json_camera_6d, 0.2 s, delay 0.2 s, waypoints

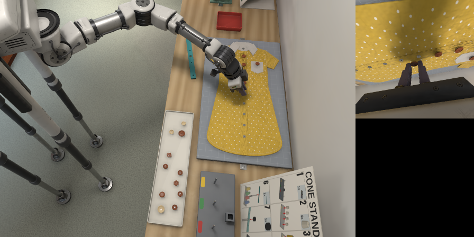R 281 -119 1119, 50 48 72, 13 -86 49, 18. Base. Camera 984, 0 -48 -88
{"arm": {"position": [0.281, -0.119, 1.119], "rotation": [-0.856, 0.152, 0.494, 0.129, -0.863, 0.489], "gripper": 0.018}, "base": [0.000, 0.000, 0.000]}

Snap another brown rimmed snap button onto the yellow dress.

{"arm": {"position": [0.292, -0.127, 1.130], "rotation": [-0.854, 0.165, 0.493, 0.111, -0.869, 0.483], "gripper": 0.000}, "base": [0.000, 0.000, 0.000]}
